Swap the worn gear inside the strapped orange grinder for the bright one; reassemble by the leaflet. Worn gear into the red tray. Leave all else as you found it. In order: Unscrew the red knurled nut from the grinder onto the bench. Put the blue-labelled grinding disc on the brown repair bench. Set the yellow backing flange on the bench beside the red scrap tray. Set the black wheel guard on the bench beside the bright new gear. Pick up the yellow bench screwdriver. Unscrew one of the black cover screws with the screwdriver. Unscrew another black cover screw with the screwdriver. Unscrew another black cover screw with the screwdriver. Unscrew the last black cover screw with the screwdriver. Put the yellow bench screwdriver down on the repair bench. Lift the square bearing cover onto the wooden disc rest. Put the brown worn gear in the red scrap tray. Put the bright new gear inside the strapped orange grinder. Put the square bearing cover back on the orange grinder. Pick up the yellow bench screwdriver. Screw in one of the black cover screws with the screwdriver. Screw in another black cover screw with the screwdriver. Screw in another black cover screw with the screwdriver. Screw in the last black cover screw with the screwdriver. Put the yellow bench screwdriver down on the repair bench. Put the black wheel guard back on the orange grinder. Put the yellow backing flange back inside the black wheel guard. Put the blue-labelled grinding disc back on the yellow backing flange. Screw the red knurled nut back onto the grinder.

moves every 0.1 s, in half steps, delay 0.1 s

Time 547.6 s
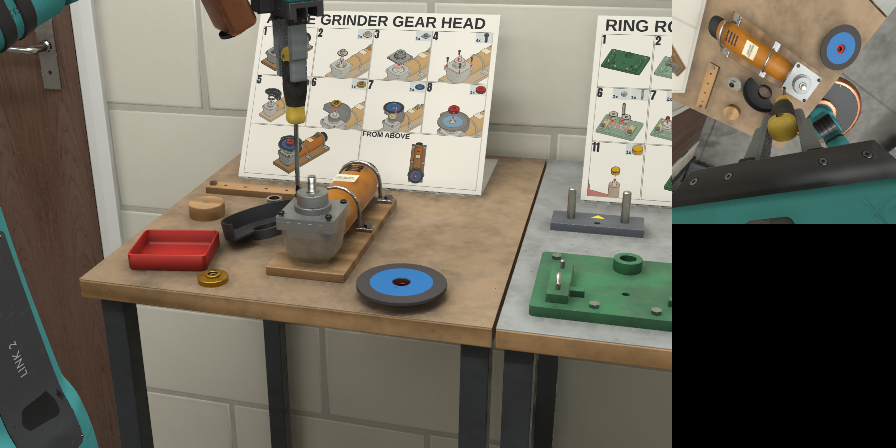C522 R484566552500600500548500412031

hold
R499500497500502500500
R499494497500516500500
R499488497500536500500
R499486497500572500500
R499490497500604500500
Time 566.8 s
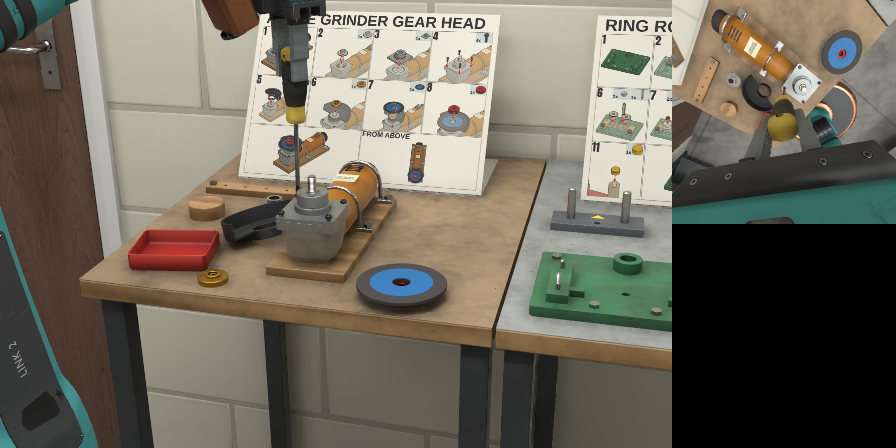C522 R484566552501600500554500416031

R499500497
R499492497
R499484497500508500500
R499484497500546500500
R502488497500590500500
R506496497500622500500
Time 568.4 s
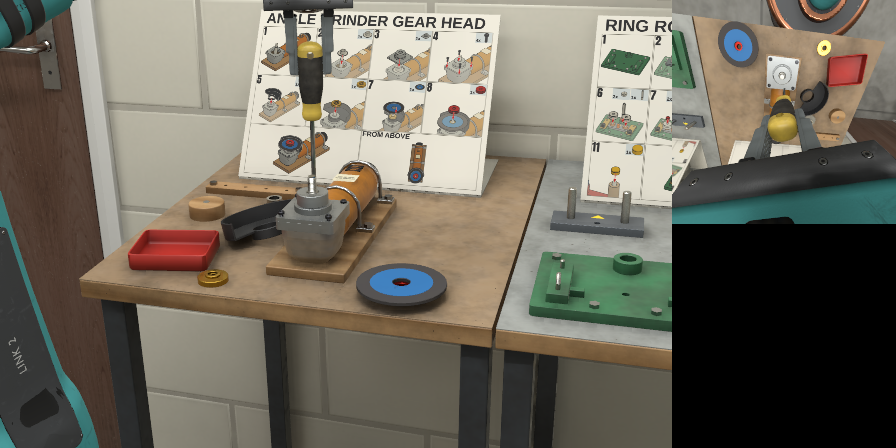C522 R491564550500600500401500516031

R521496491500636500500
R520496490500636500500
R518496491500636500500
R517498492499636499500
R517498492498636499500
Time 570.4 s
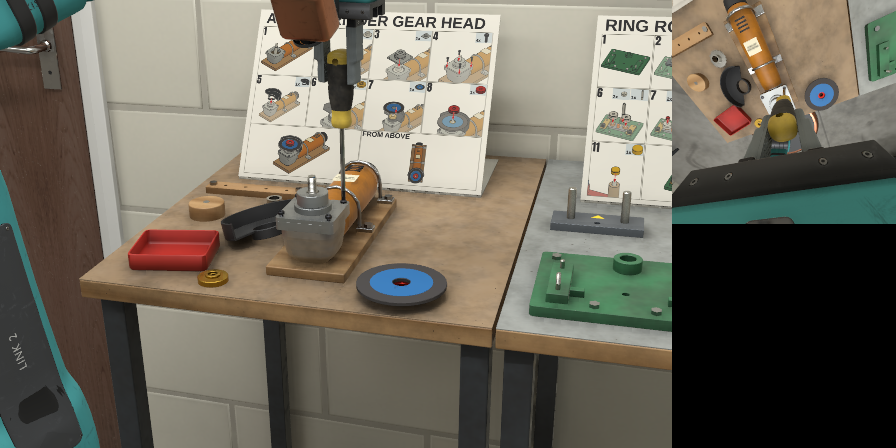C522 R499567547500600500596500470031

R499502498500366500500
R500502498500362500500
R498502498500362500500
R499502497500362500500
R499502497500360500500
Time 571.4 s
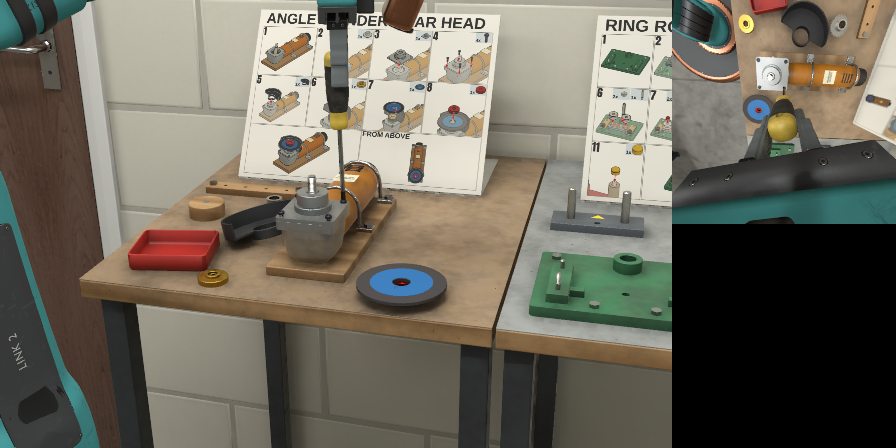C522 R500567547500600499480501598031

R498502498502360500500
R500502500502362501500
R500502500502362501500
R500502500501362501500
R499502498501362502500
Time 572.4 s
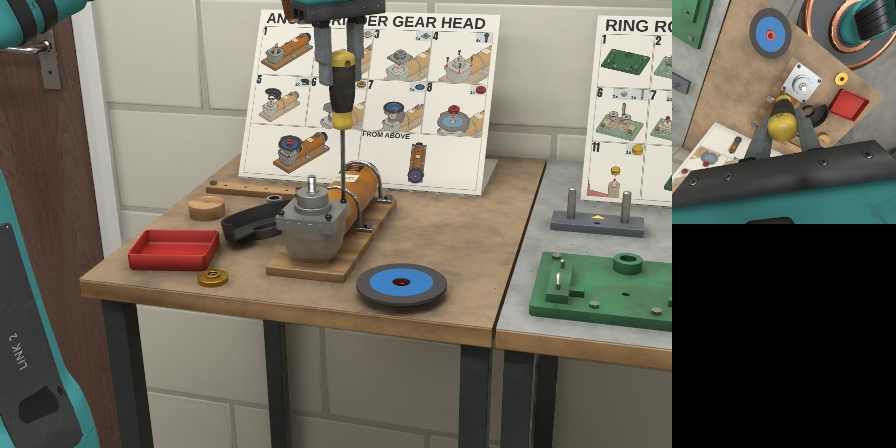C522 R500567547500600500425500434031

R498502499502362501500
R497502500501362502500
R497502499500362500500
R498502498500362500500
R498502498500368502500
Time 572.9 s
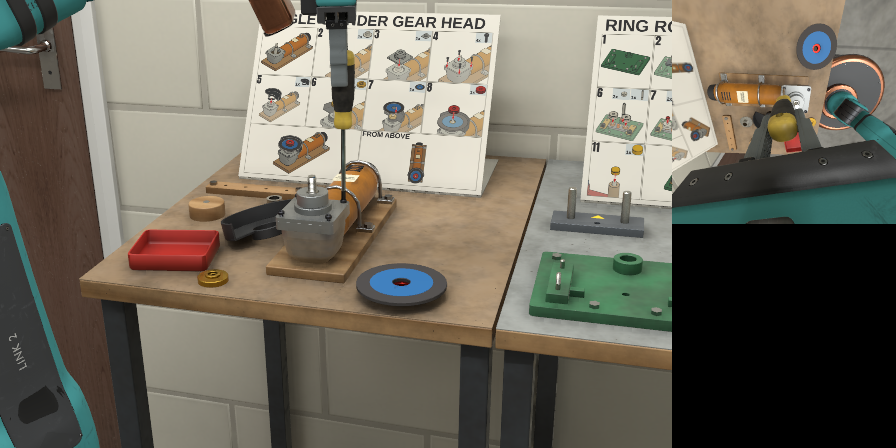C522 R500567547500600500519500402031

R498502498500408502500
R498502499500452500500
R498502499500484500500
hold
hold
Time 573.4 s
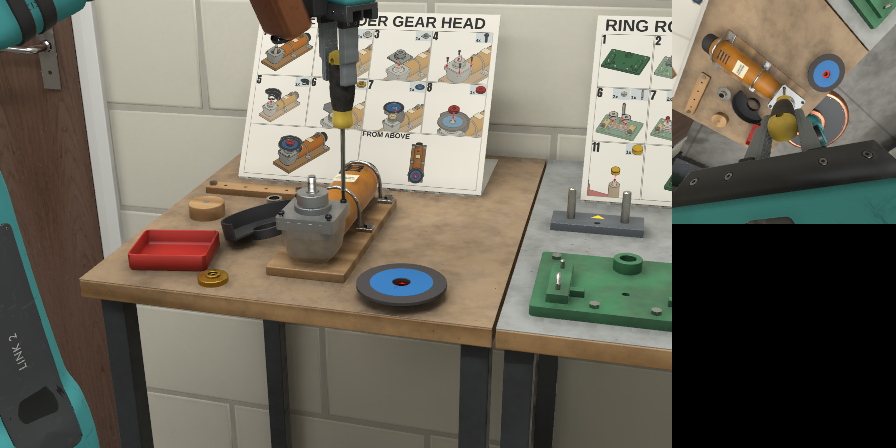C522 R500567547500600500556500417031

R498494499500514500500
R498488499500536500500
R499486497500574500500
R499488497502606501500
R499494497502626501500
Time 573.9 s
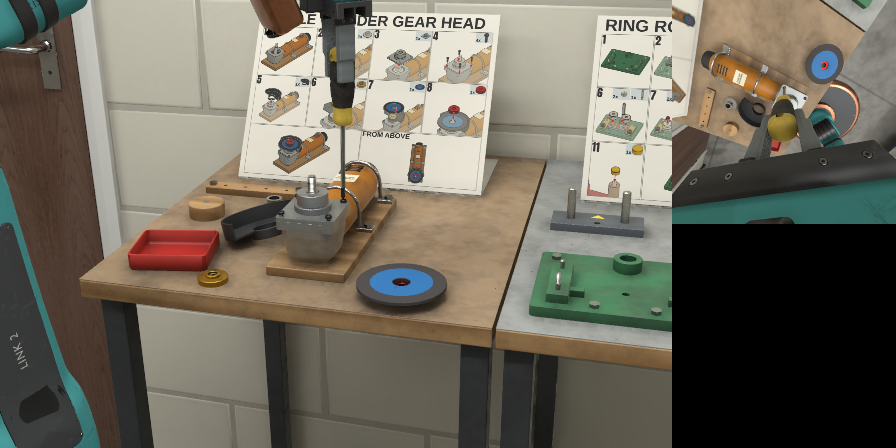C522 R500565548500600499522499403031

R500496498500634500500
R500498498500636500500
R500498498500636500500
R498498496502638499500
R499496496502638499500
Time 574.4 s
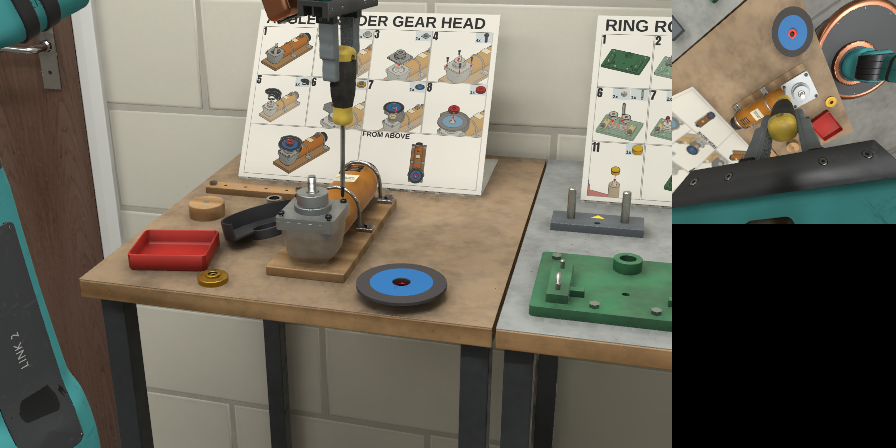C522 R500565548499600500428499431031

R499496496501638499500
R499496497500636500500
R499498497500636500500
R498498498500636500500
R498498496500638500500
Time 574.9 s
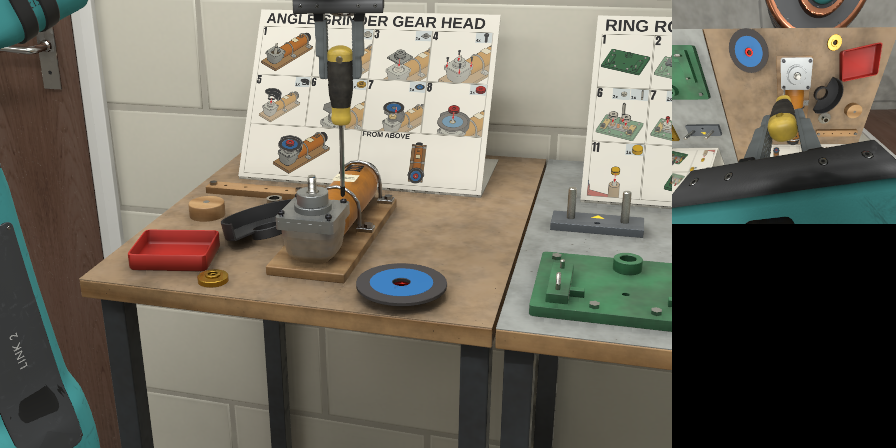C522 R500565547499600500404499527031

R497498497500638500500
R498498496499638498500
R497496497499636498500
R497496498498636499500
R496496498500636500500
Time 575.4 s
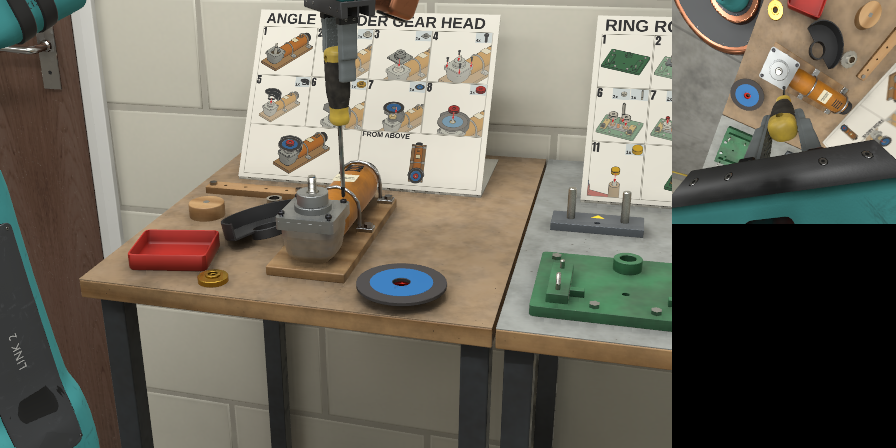C522 R500565547500600500475500597031

R496498499500638500500
R498498498500638500500
R498498498500638500500
R497498499500630500500
R497506499500590500500
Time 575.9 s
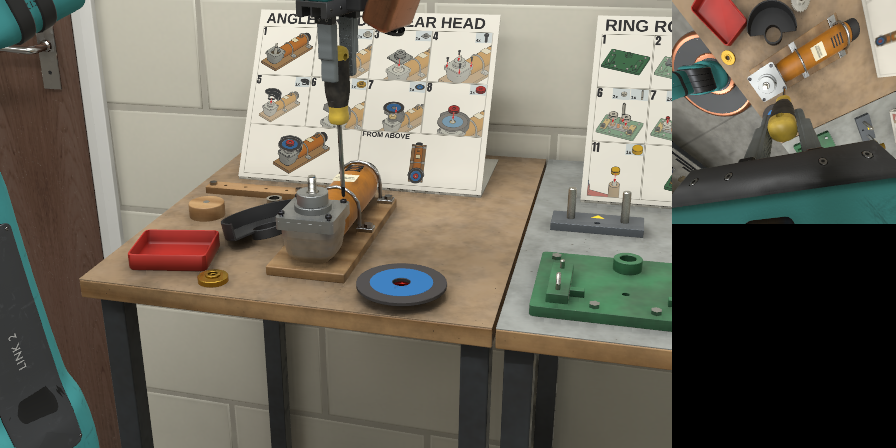C522 R499565547500600500577500564031

R499512499500538500500
R500512497500468500500
R499506497500412500500
R500502497500378500500
R500502497500366500500
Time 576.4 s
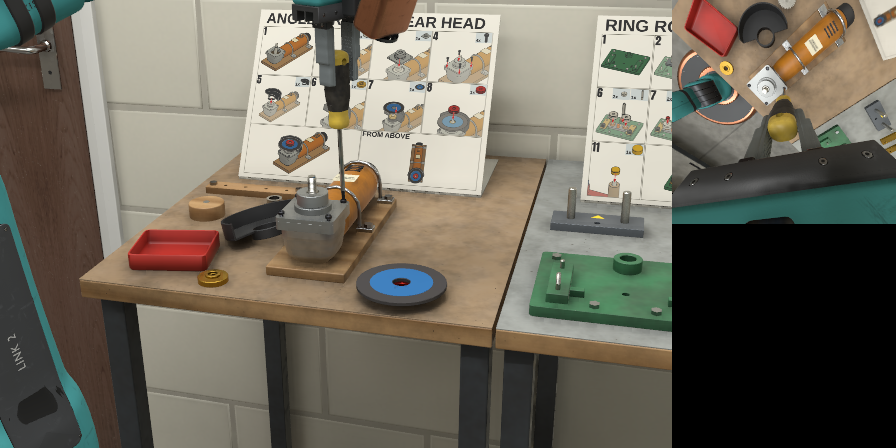C522 R499567547500600500553500585031

R501502497500362500500
R501502497500360500500
R500502498500360500500
R500502498500362500500
R501502498500362500500
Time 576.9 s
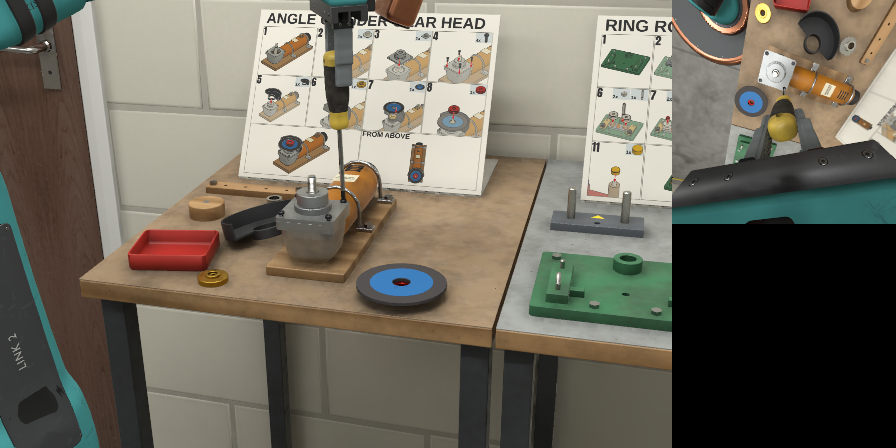C522 R500567547500600500454500589031

R501502498502360501500
R501502498502360501500
R500502500501360502500
R500502500500362500500
R498502501500362500500
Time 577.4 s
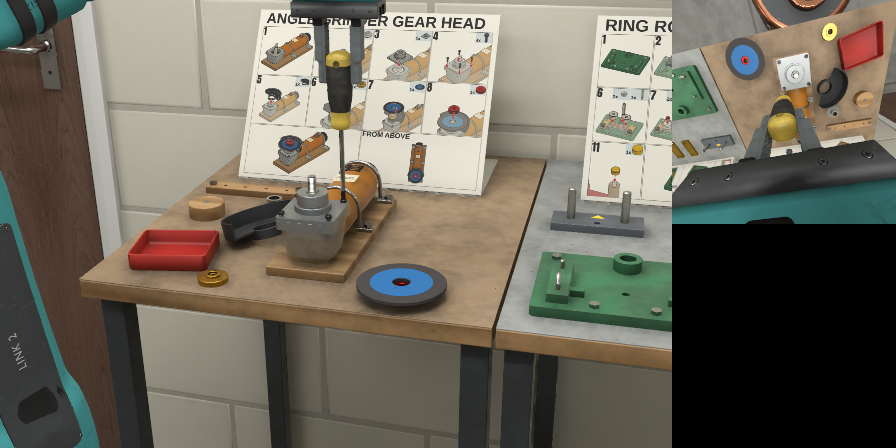C522 R500567547500600499400500505031

R498502500500360502500
R498502500500360502500
R500502500501360503500
R498502499501362503500
R499502499500362503500
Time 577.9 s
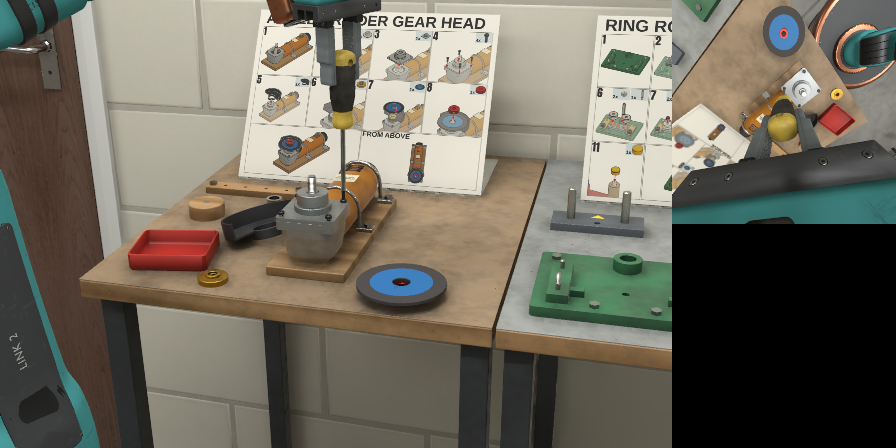C522 R500567547500600499446500416031

R497502499501360502500
R497502499501360502500
R498502498500368502500
R498502498500408502500
R499502498499452502500
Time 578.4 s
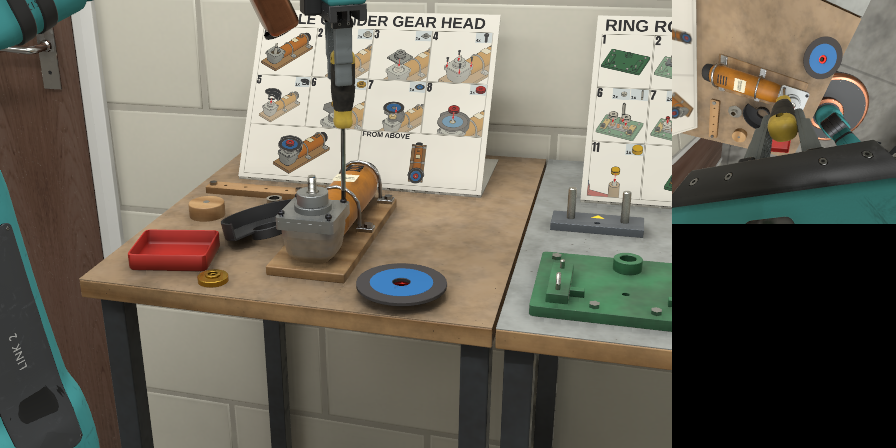C522 R500567547500600500538500408031

hold
hold
hold
R498494499500514500500
R498488499500534500500
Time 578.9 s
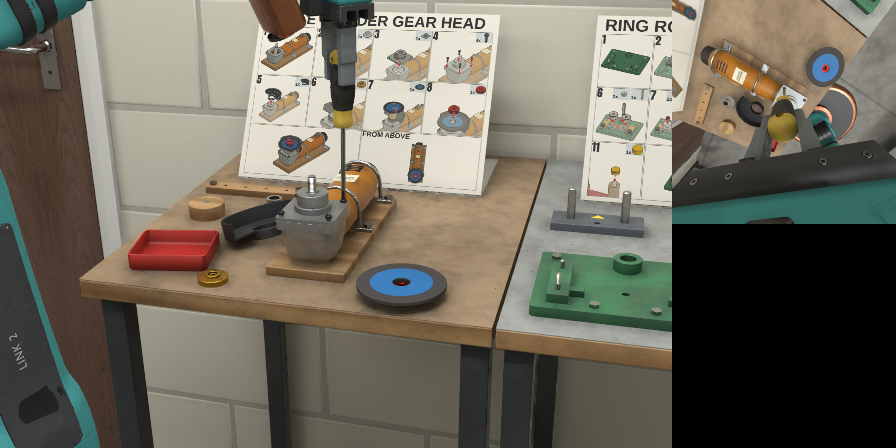C522 R500567548500600500543499410031

R499486497500572500500
R499490497502606501500
R501494496502628501500
R500496498502634500500
R500496498500636500500
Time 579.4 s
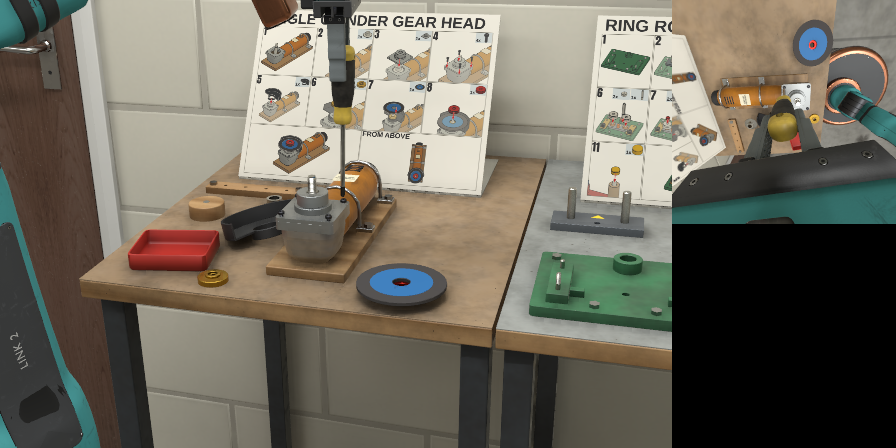C522 R500565548500600500459500409031

R499498496500638500500
R498498497500638500500
R499498496501636499500
R500496497501636498500
R499496497501636498500
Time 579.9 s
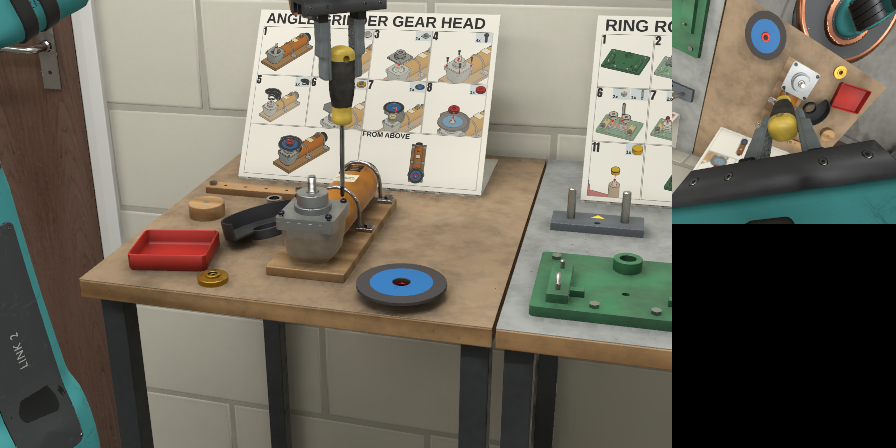C522 R500565547500600500402500479031

R498498498500638500500
R498498496500638500500
R497498497500638500500
R497496497500636500500
R498496497500636500500
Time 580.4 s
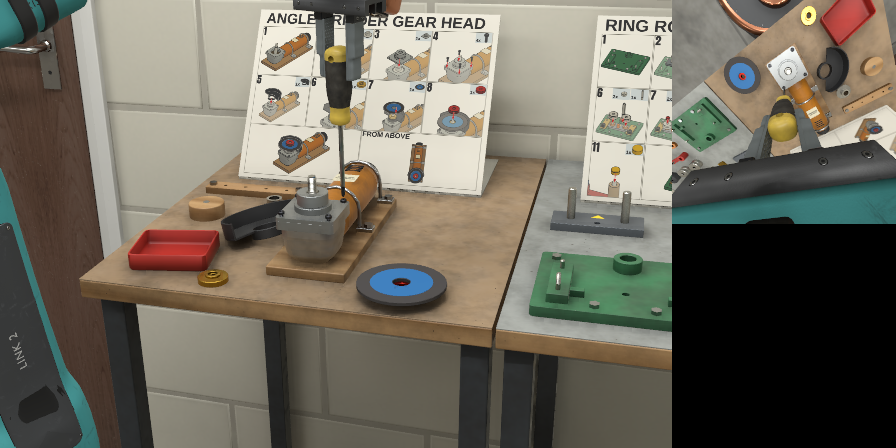C522 R500565547500600500433499574031

R497498497499636499500
R497498498498638499500
R496498499500638500500
R498496498500638500500
R498496498500638500500
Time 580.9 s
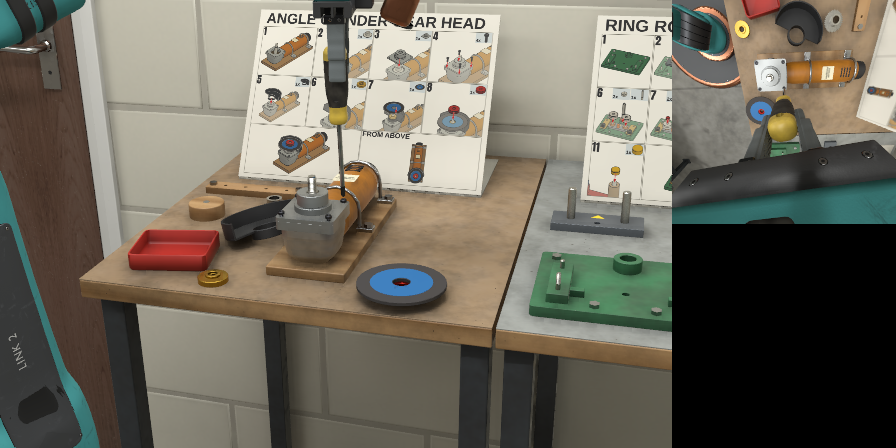C522 R500565547500600500531500595031

R497498499500636500500
R497500499500628500500
R499506499500590500500
R498512499500540500500
R499510497500470500500
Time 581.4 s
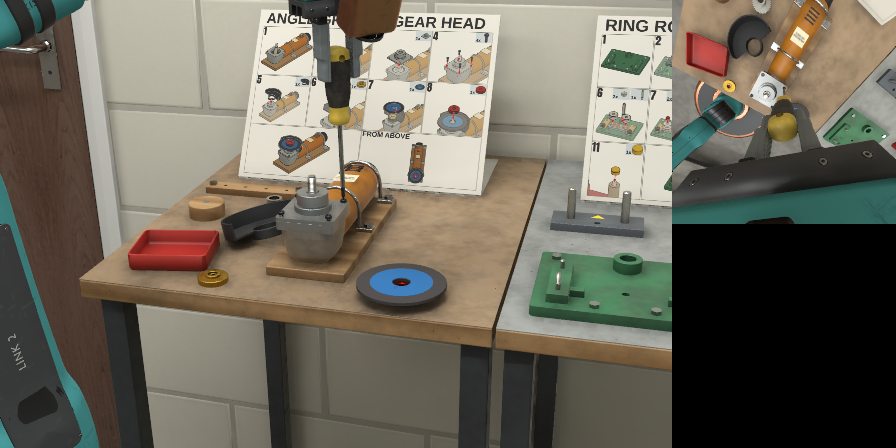C522 R499566547500600500589500545031

R499504497500414500500
R499502497500378500500
R500502497500364500500
R500502497500360500500
R501502497500360500500
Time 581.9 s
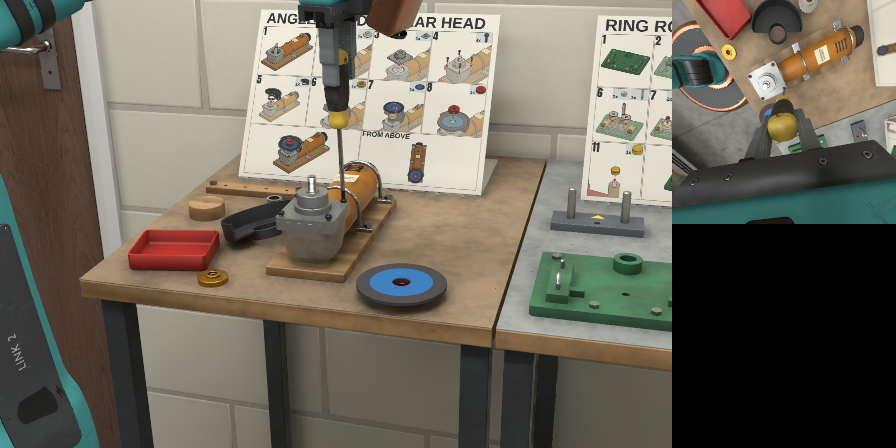C522 R500567547500600500519500598031

R501502498500362500500
R500502498500362500500
R500502498500360500500
R501502498500360500500
R501502498502360501500
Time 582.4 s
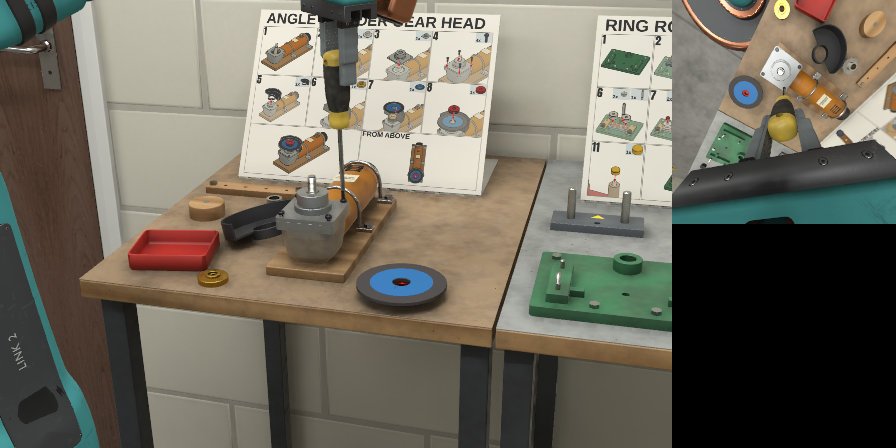C522 R500567547500600500432500573031

R500502500501360501500
R500502500501360502500
R500502500500360500500
R500502500500362502500
R498502500502362502500
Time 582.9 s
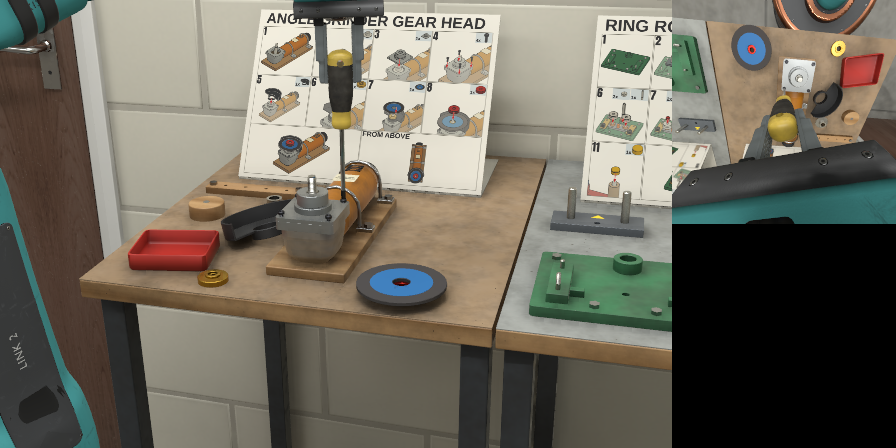C522 R500566547500600499403500477031

R498502500501362502500
R498502499502360501500
R498502499502360501500
R497502500501360502500
R497502499501360502500
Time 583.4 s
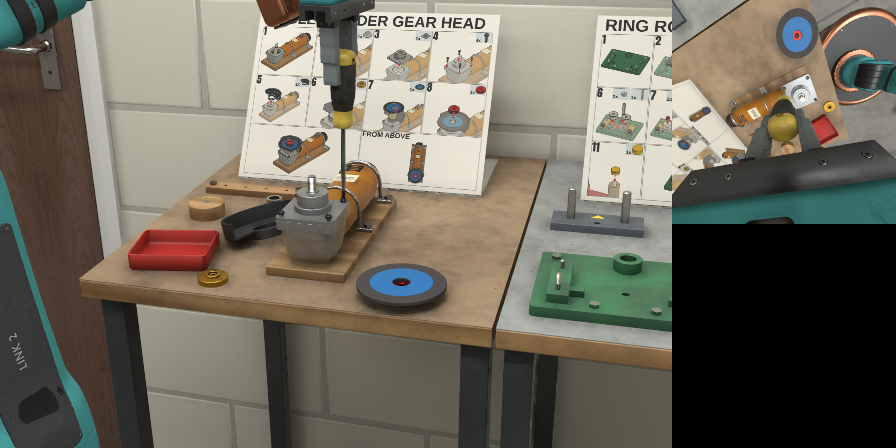C522 R500566547501600500470500404031

R497502499501368502500
R498502498500408502500
R498502500500452502500
hold
hold
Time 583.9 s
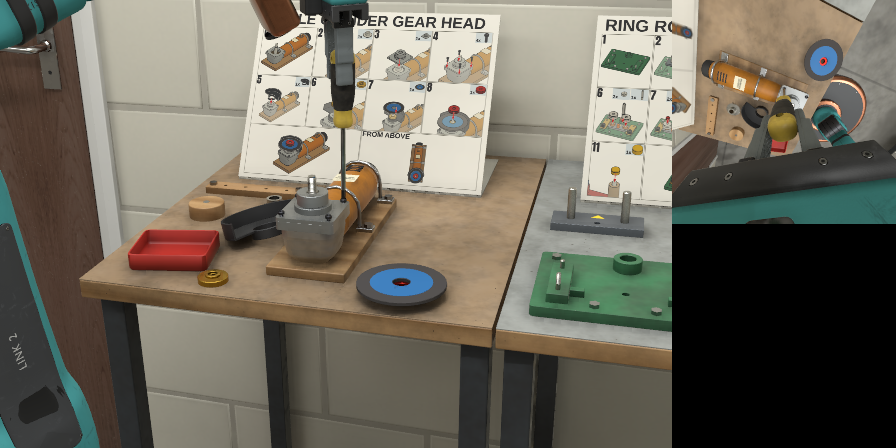C522 R500566548501600499531499405031

hold
R499494497502514501500
R499488497502534501500
R499486498502572501500
R499488498502606500500
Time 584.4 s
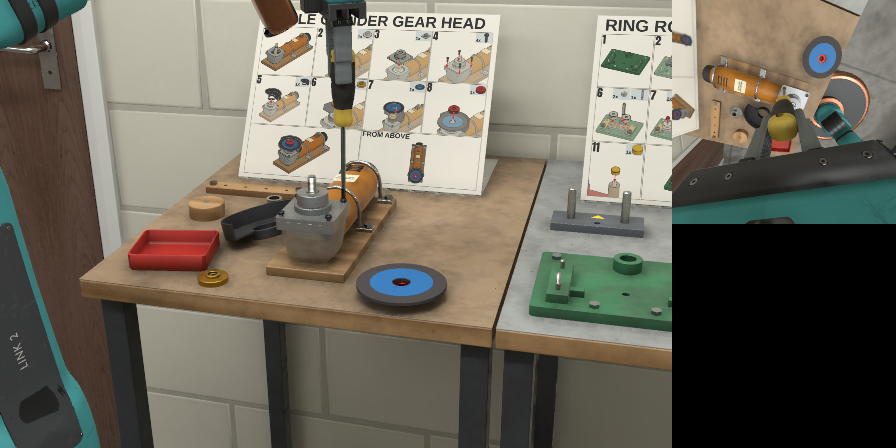C522 R500565548500600500512500401031

R500494498500628500500
R500496498500634500500
R499498496500636500500
R500498496502636499500
R499498496502636499500
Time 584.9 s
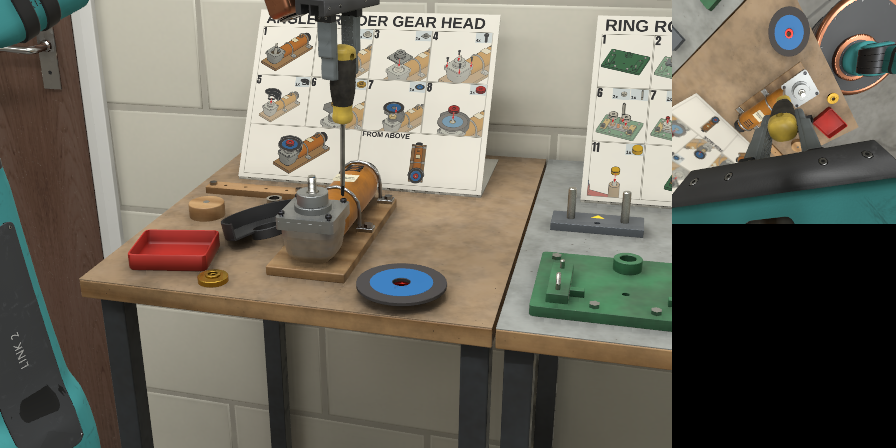C522 R500565547500600500423500436031

R500498497500636500500
R499496497500638500500
R499496498500638500500
R496496496500638498500
R497498496500636498500
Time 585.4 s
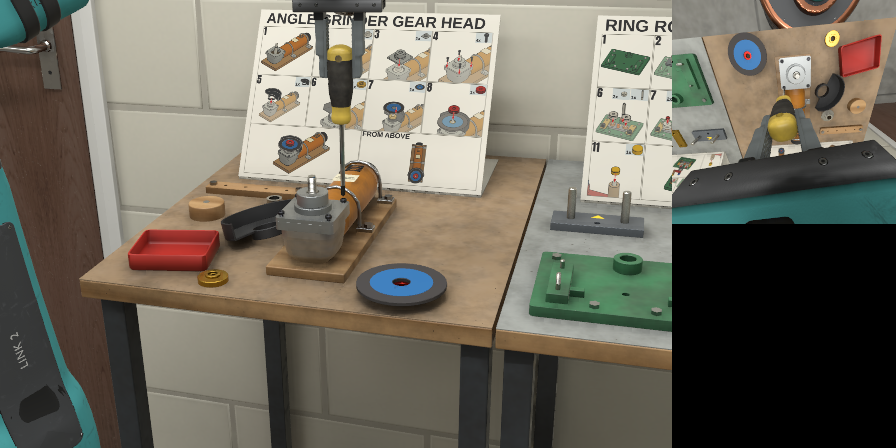C522 R500565547499600500406500535031

R497498497500636500500
R499498498500636500500
R497498497500638500500
R497498498499638497500
R496498498501638498500
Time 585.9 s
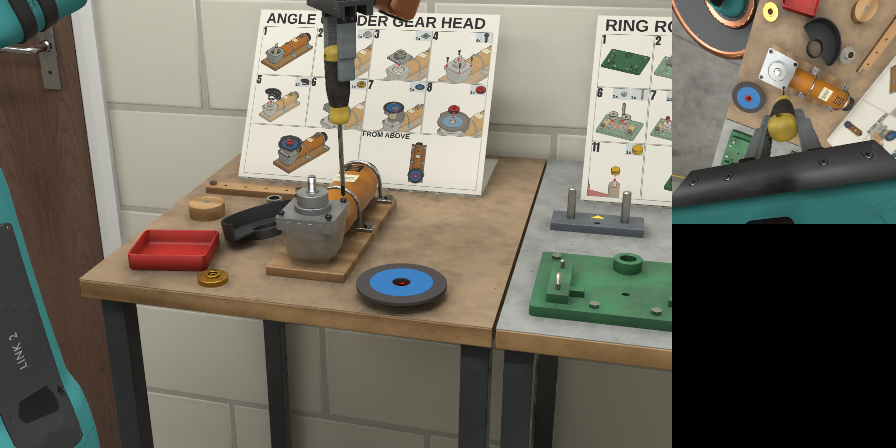C522 R500565547500600500483500598031

R496496497500636500500
R498496498500636500500
R498496499500638500500
R497498499500638500500
R497500500500630500500
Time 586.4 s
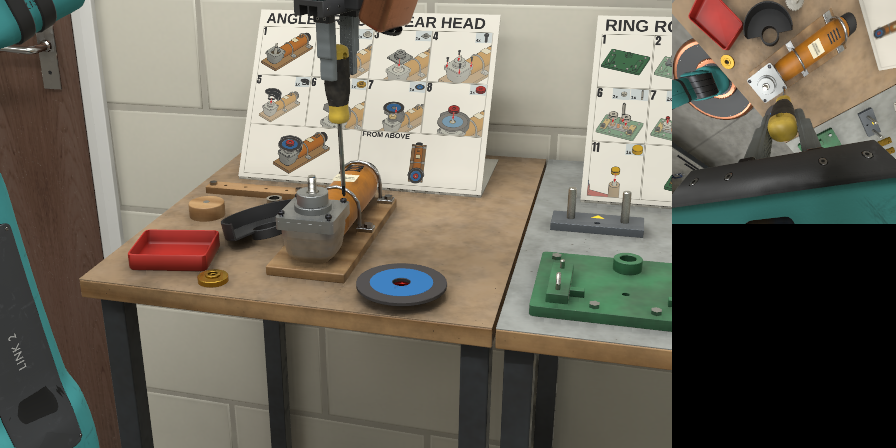C522 R499565547501600500577499564031

R498506499500590500500
R499512497499538502500
R499510497499468502500
R499504497500414500500
R499502497500378500500
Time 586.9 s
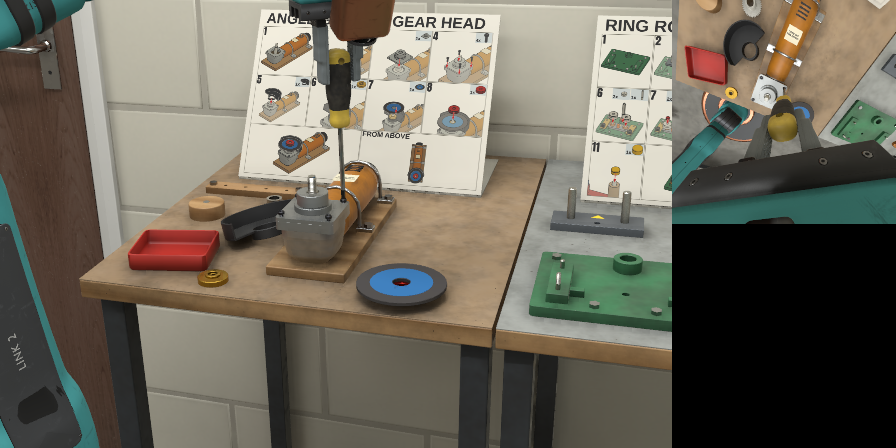C522 R499566547500600500586500551031

R499502497500366500500
R500502497500362500500
R500502497500362500500
R501502497500360500500
R502502498500360500500
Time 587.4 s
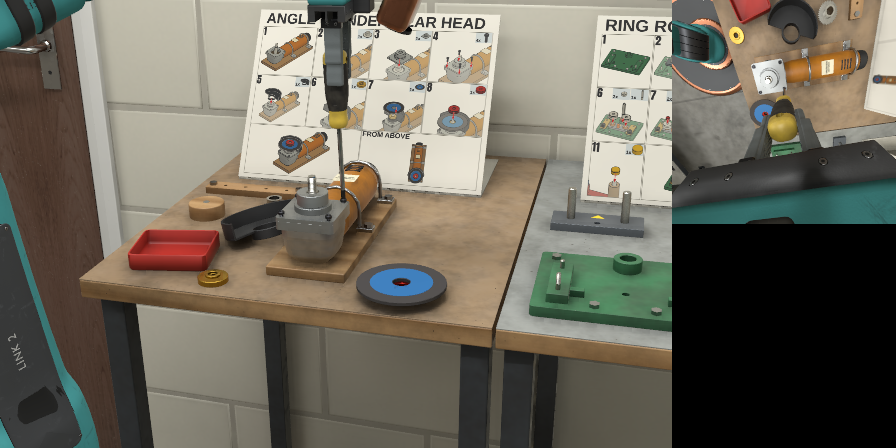C522 R500566547500600500502500600031

R500502498500360500500
R500502498500360500500
R501502498502360501500
R500502500502362501500
R500502500501362501500
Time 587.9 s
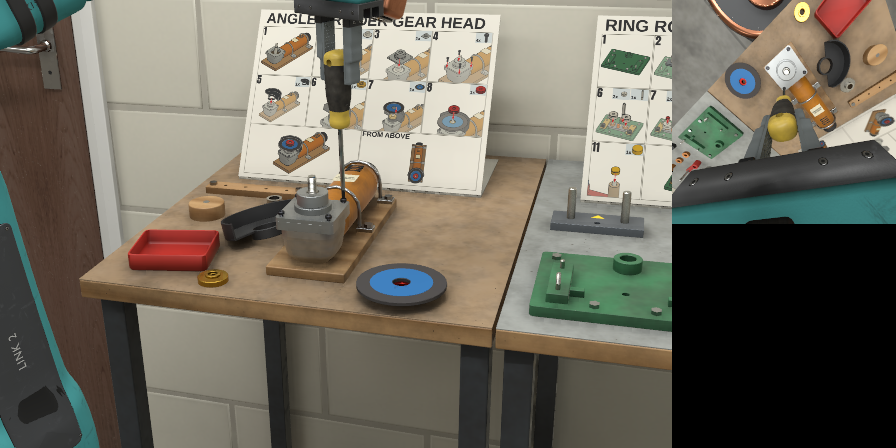C522 R500566547500600500414500551031

R500502500500360500500
R500502500501360502500
R498502500500360502500
R498502500500362502500
R498502499502360501500
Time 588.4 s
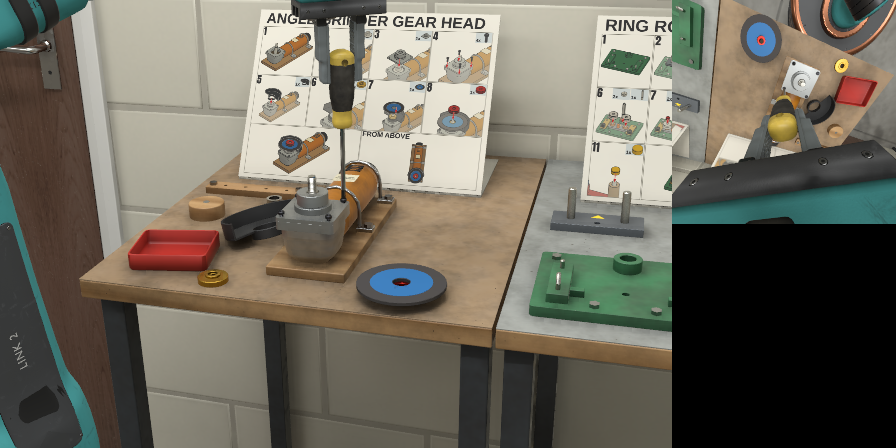C522 R500566547500600499412500452031

R498502499502360501500
R498502499502360501500
R497502500500362503500
R497502499501370502500
R498502499500408502500
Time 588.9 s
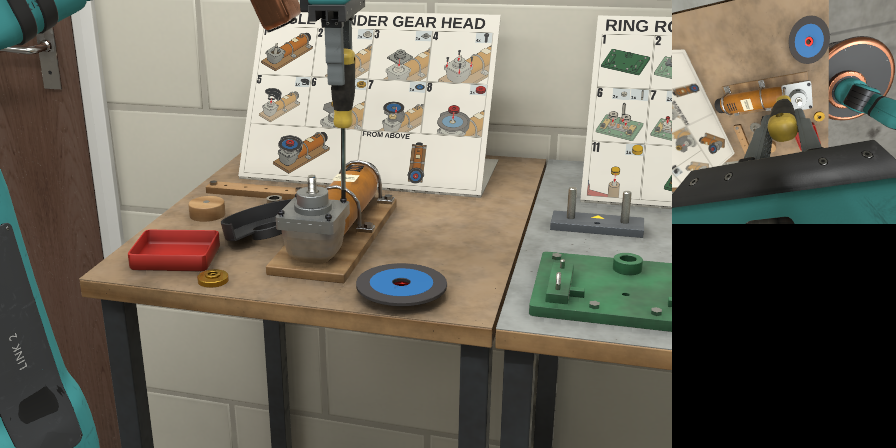C522 R500566547500600500497500400031

R498502498500450502500
hold
hold
hold
R498494498500516500500
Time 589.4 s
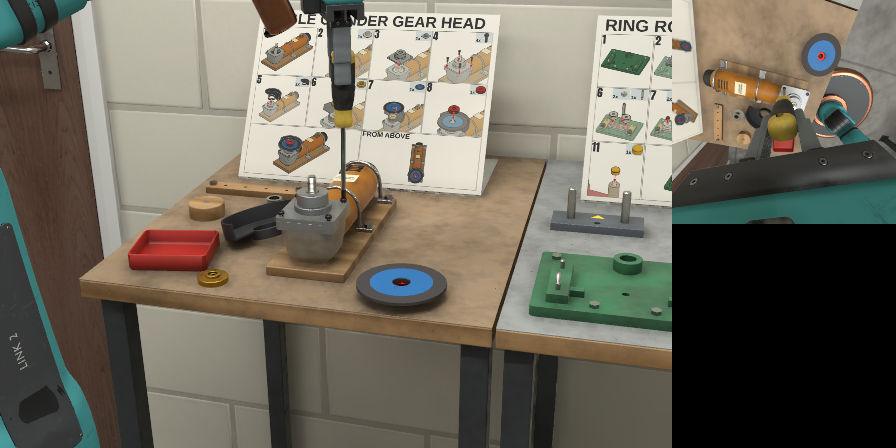C522 R500566548500600500518500402031

R498488498500536500500
R498486498500572500500
R498488498502604500500
R500494498502626500500
R500496498502636500500
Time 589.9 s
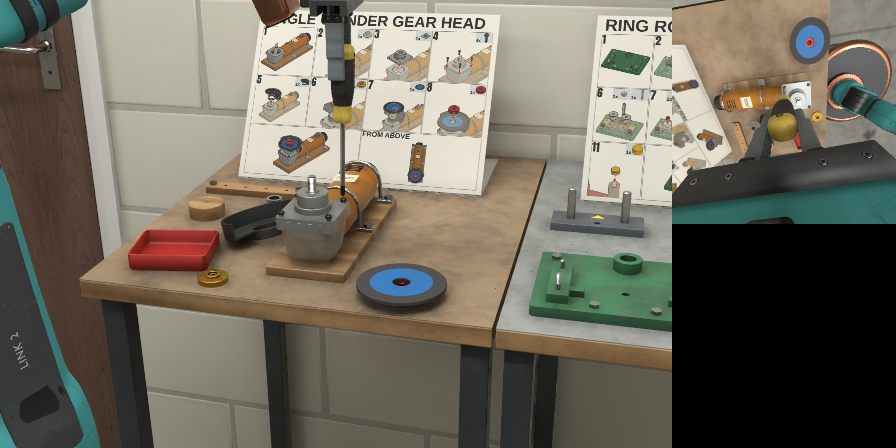C522 R500565548500600500462500408031

R500498496500638500500
R499498496500638500500
R498498496500636500500
R499498497501636498500
R499496497501636498500
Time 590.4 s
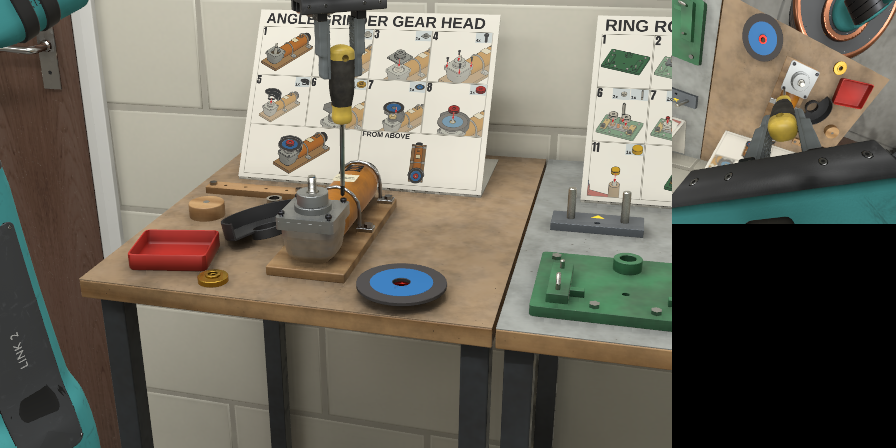C522 R500565547500600500401500487031

R498496498500638500500
R498496496500638500500
R497498497500638500500
R496498497499636498500
R497498497500636497500
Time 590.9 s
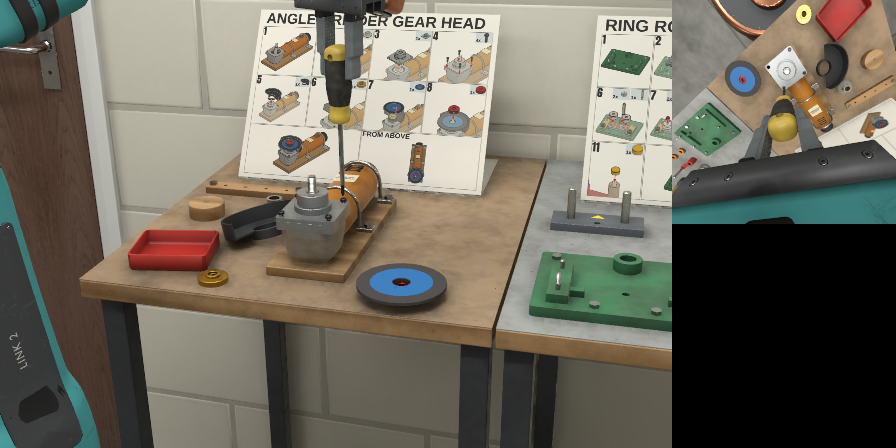C522 R500565547499600500439500579031

R497498498501636498500
R496498498500638500500
R497496497500638500500
R498496498500638500500
R498496498500636500500
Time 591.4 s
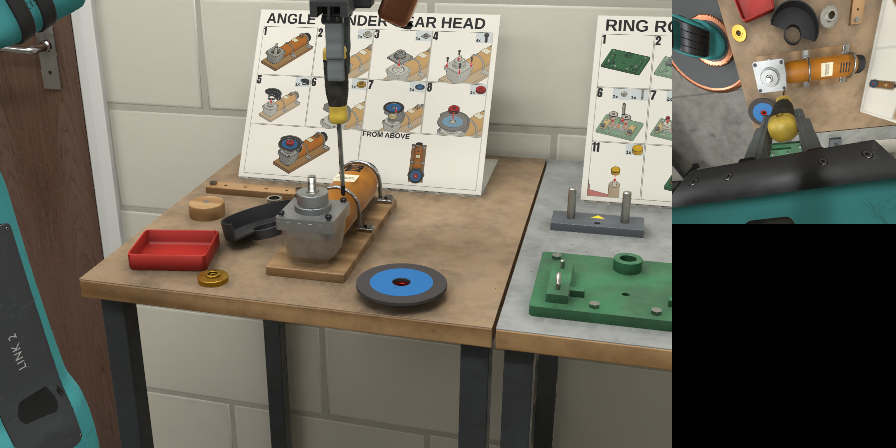C522 R500565547500600500538500593031

R497498499500636500500
R498498501500636500500
R499500499500630500500
R498506499500592500500
R499512497499540502500
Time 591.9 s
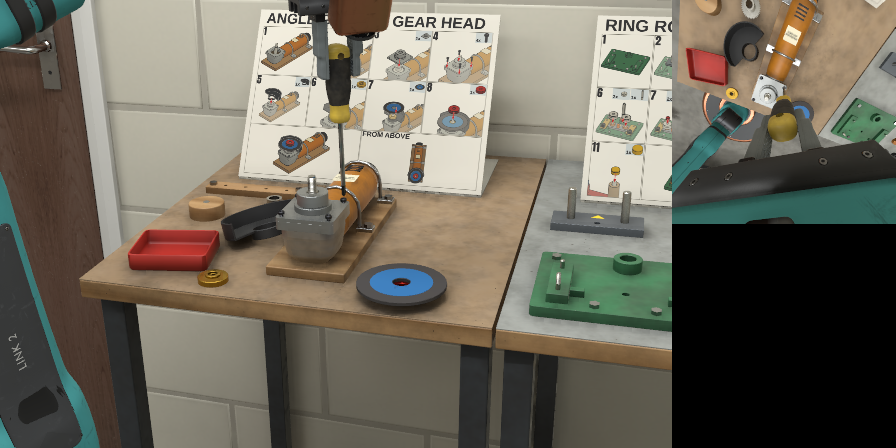C522 R499565547501600500598499522031

R498510498500468502500
R500504498500412500500
R499502498500378500500
R499502497500366500500
R499502497500362500500
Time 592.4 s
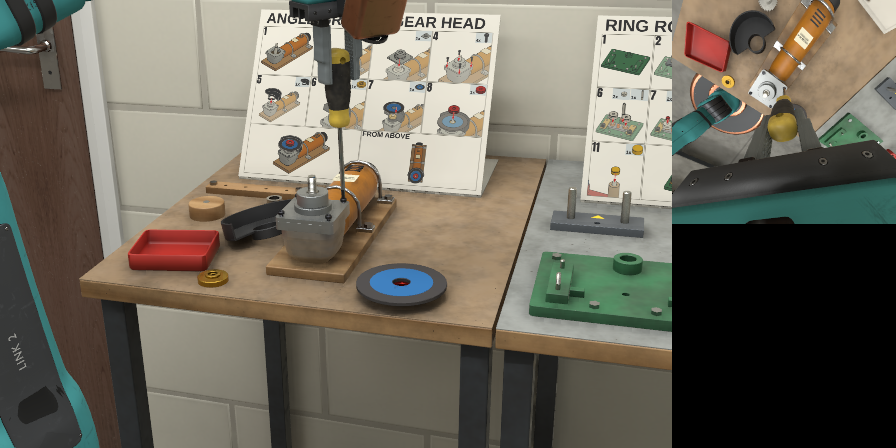C522 R499566547500600500571500571031

R500502497500360500500
R501502497500360500500
R501502497501360502500
R500502498500362502500
R500502498502362500500
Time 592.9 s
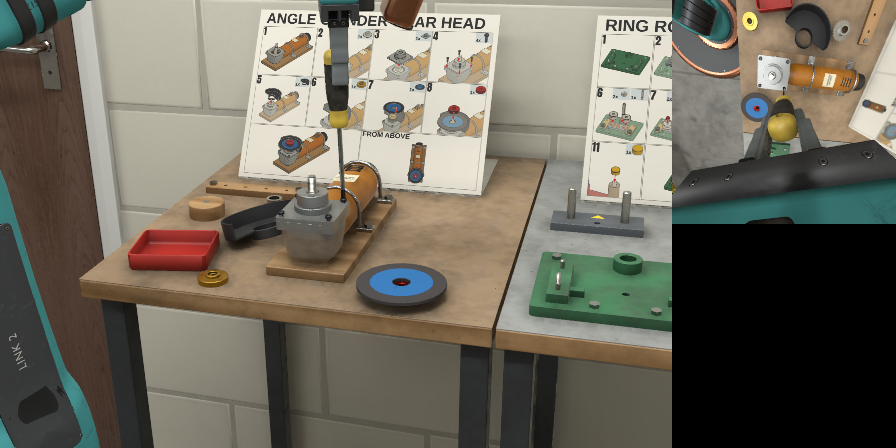C522 R500566547500600499474500597031

R499502498502360501500
R499502497502360501500
R500502500502360501500
R500502500501360502500
R500502500501360502500
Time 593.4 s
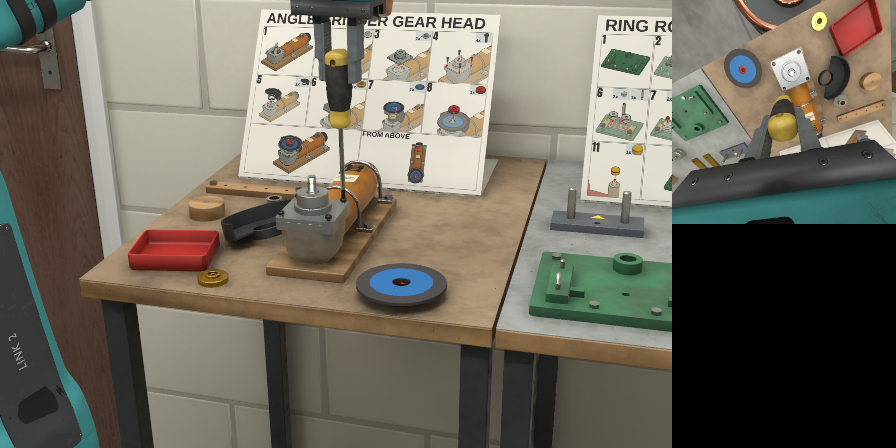C522 R500566547500600500403500526031

R498502501501362502500
R498502500500362502500
R498502500500362500500
R498502499501360503500
R498502499501360503500
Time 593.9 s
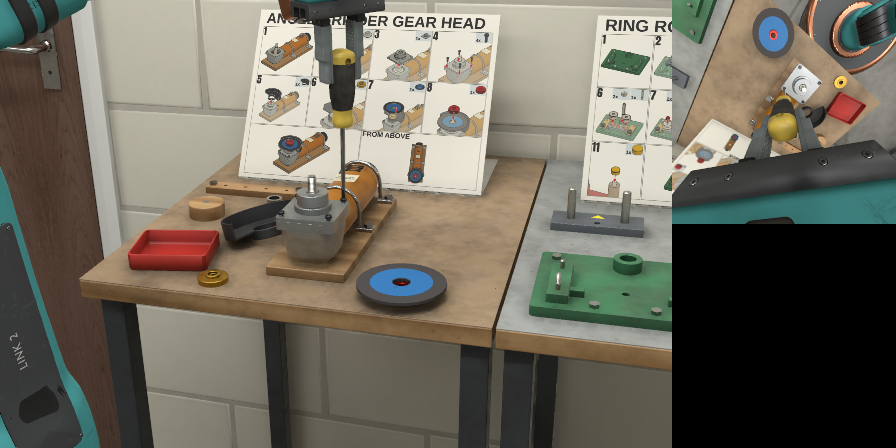C522 R500566547501600499429500430031

R499502499500360503500
R497502499501368502500
R497502499501408502500
R498502498500452500500
hold
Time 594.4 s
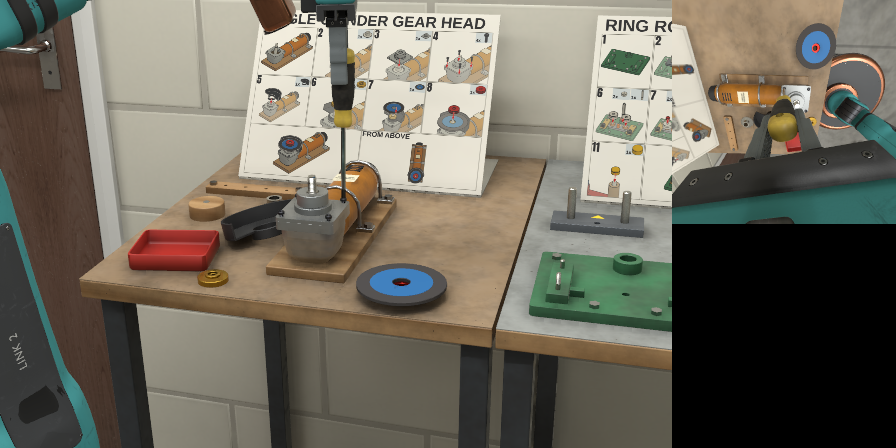C522 R500566547500600500502500400031

hold
hold
R500494498500514502500
R500488498500534502500
R500486498500568500500
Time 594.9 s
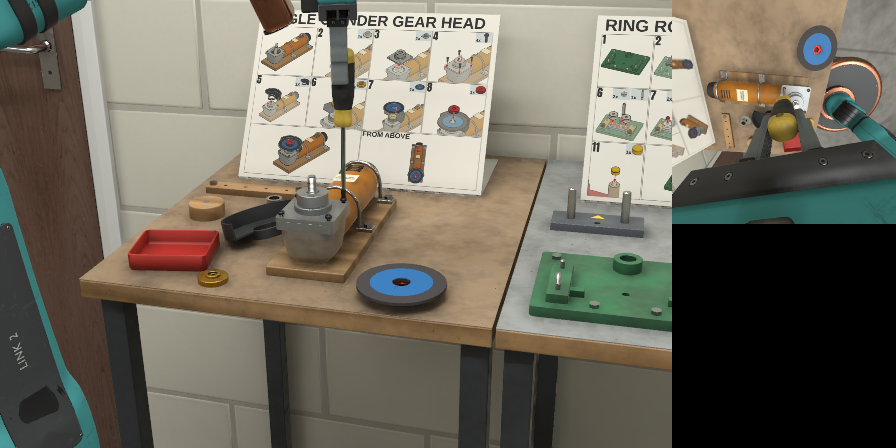C522 R500566548500600499495499400031

R498488496502596500500
R497494496502614500500
R499496496502622499500
R499498498500624500500
R500498497500624500500
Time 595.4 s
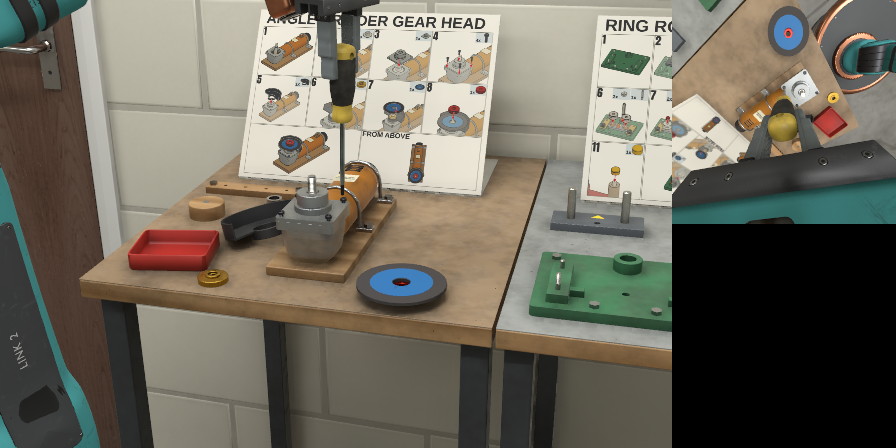C522 R500565547500600500423500436031

R500498497500624500500
R499498497501624498500
R499496497501624498500
R498496498500624500500
R498496496500624500500
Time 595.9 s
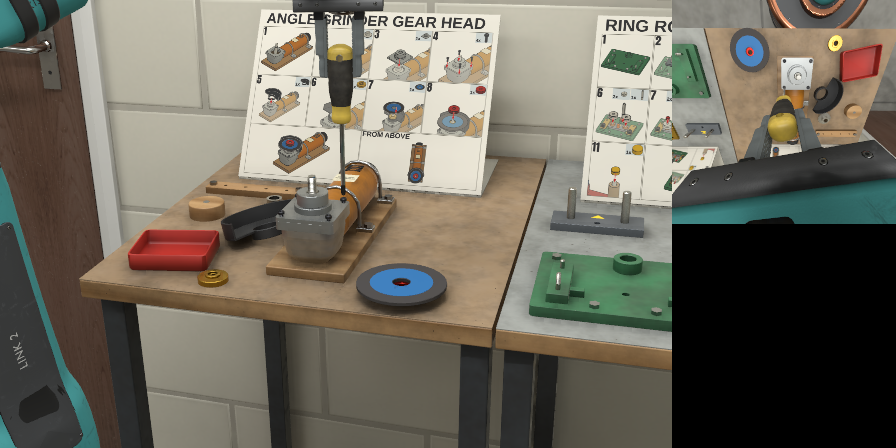C522 R500565547500600500403500524031

R497498497500624500500
R496498497499624498500
R498498497500624500500
R497498497500624500500
R498498496500616500500
